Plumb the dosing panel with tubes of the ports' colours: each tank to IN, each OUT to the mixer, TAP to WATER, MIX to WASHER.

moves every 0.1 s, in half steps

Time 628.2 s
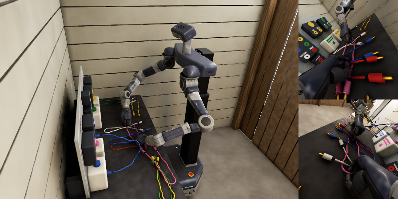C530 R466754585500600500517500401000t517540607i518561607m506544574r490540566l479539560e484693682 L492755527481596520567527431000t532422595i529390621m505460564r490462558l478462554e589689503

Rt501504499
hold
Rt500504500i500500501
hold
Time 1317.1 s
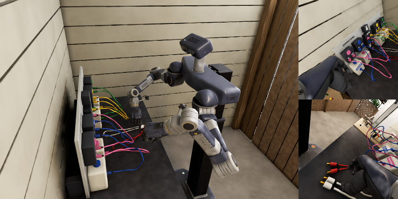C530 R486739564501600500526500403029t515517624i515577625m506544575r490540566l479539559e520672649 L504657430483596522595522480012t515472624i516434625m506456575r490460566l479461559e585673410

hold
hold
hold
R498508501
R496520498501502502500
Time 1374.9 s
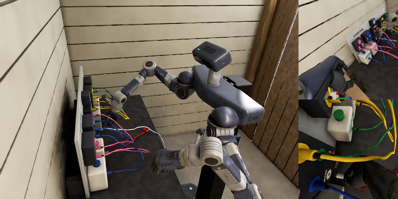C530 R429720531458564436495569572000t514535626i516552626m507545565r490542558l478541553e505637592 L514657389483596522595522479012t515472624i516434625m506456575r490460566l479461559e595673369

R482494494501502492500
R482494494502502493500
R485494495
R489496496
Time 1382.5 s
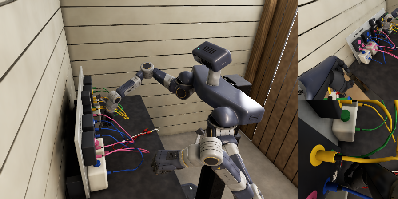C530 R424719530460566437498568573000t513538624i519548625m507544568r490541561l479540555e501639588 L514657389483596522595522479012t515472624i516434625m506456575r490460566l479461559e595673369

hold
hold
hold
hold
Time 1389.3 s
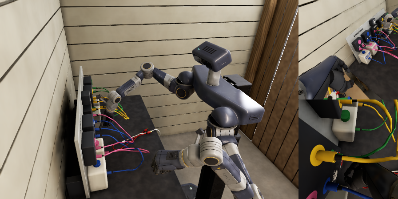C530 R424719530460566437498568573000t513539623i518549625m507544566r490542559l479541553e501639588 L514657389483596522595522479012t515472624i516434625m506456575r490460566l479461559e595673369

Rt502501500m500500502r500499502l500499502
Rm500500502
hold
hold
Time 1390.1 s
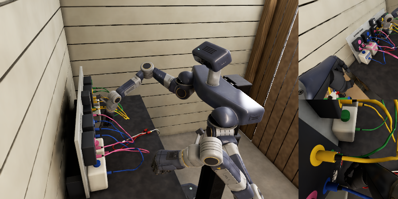C530 R424719530460566437498568573000t513539623i518549625m507544568r490541560l478540555e501639588 L514657389483596522595522479012t515472624i516434625m506456575r490460566l479461559e595673369

hold
hold
hold
hold
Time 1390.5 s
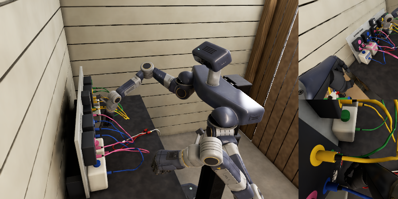C530 R424719530460566437498568573000t513539623i518549625m507544568r490541560l478540555e501639588 L514657389483596522595522479012t515472624i516434625m506456575r490460566l479461559e595673369

hold
hold
hold
hold
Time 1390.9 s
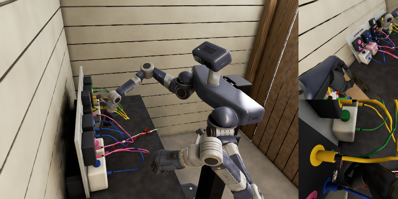C530 R424719530460566437498568573000t513539623i518549625m507544568r490541560l478540555e501639588 L514657389483596522595522479012t515472624i516434625m506456575r490460566l479461559e595673369

hold
hold
hold
hold
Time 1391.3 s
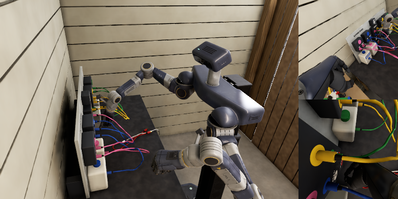C530 R424719530460566437498568573000t513539623i518549625m507544568r490541560l478540555e501639588 L514657389483596522595522479012t515472624i516434625m506456575r490460566l479461559e595673369

hold
hold
hold
hold
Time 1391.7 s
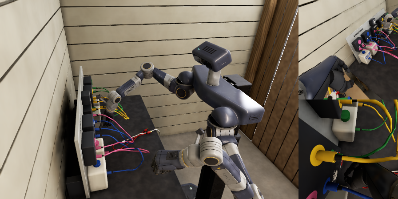C530 R424719530460566437498568573000t513539623i518549625m507544568r490541560l478540555e501639588 L514657389483596522595522479012t515472624i516434625m506456575r490460566l479461559e595673369

hold
hold
hold
hold
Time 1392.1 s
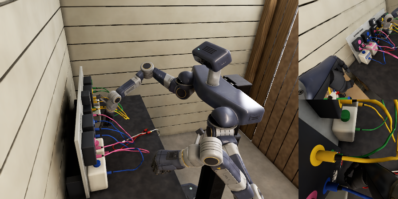C530 R424719530460566437498568573000t513539623i518549625m507544568r490541560l478540555e501639588 L514657389483596522595522479012t515472624i516434625m506456575r490460566l479461559e595673369

hold
Ri500498499
hold
hold
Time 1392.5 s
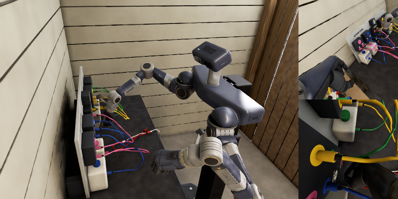C530 R424719530460566437498568573000t513539623i518549625m507544568r490541560l478540555e501639588 L514657389483596522595522479012t515472624i516434625m506456575r490460566l479461559e595673369

hold
hold
hold
hold
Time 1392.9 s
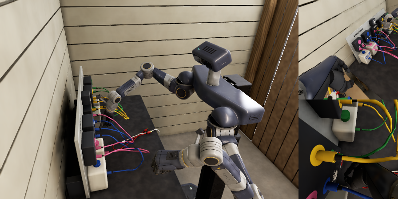C530 R424719530460566437498568573000t513539623i518549625m507544568r490541560l478540555e501639588 L514657389483596522595522479012t515472624i516434625m506456575r490460566l479461559e595673369

hold
hold
hold
hold
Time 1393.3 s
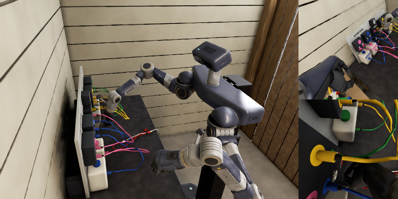C530 R424719530460566437498568573000t513539623i518549625m507544568r490541560l478540555e501639588 L514657389483596522595522479012t515472624i516434625m506456575r490460566l479461559e595673369

hold
Rt502502500
hold
hold
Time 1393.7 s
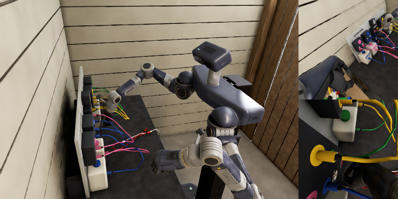C530 R424719530460566437498568573000t513539624i518550625m507544568r490541560l478540555e501639588 L514657389483596522595522479012t515472624i516434625m506456575r490460566l479461559e595673369

Rt502502499
hold
hold
hold
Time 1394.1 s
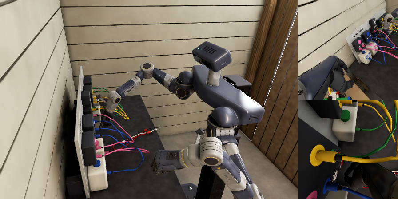C530 R424719530460566437498568573000t513539623i518550625m507544568r490541560l478540555e501639588 L514657389483596522595522479012t515472624i516434625m506456575r490460566l479461559e595673369

hold
hold
hold
hold
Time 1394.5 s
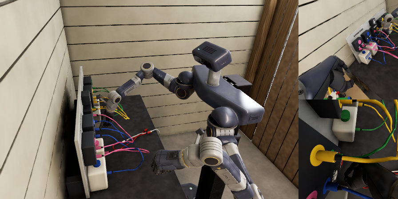C530 R424719530460566437498568573000t513539623i518550625m507544568r490541560l478540555e501639588 L514657389483596522595522479012t515472624i516434625m506456575r490460566l479461559e595673369

hold
hold
hold
hold
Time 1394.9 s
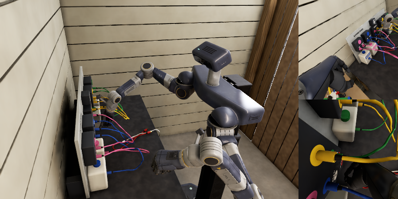C530 R424719530460566437498568573000t513539623i518550625m507544568r490541560l478540555e501639588 L514657389483596522595522479012t515472624i516434625m506456575r490460566l479461559e595673369

hold
hold
hold
hold
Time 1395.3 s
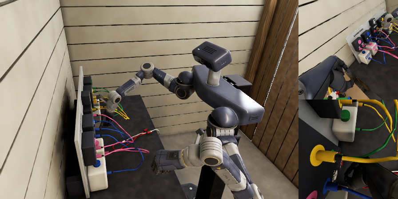C530 R424719530460566437498568573000t513539623i518550625m507544568r490541560l478540555e501639588 L514657389483596522595522479012t515472624i516434625m506456575r490460566l479461559e595673369

hold
hold
hold
hold
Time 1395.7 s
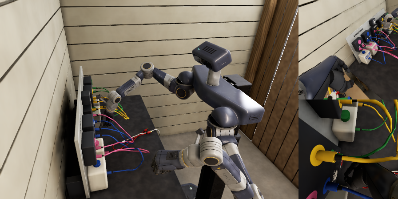C530 R424719530460566437498568573000t513539623i518550625m507544568r490541560l478540555e501639588 L514657389483596522595522479012t515472624i516434625m506456575r490460566l479461559e595673369

hold
hold
hold
hold
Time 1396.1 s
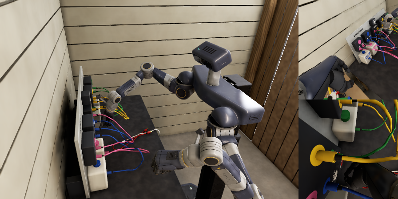C530 R424719530460566437498568573000t513539623i518550625m507544568r490541560l478540555e501639588 L514657389483596522595522479012t515472624i516434625m506456575r490460566l479461559e595673369

hold
hold
hold
hold
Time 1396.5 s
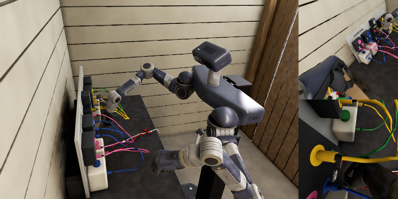C530 R424719530460566437498568573000t513539623i518550625m507544568r490541560l478540555e501639588 L514657389483596522595522479012t515472624i516434625m506456575r490460566l479461559e595673369

hold
hold
hold
hold
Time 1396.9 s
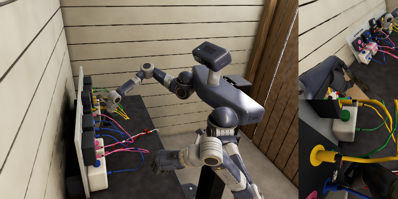C530 R424719530460566437498568573000t513539623i518550625m507544568r490541560l478540555e501639588 L514657389483596522595522479012t515472624i516434625m506456575r490460566l479461559e595673369

hold
hold
hold
hold
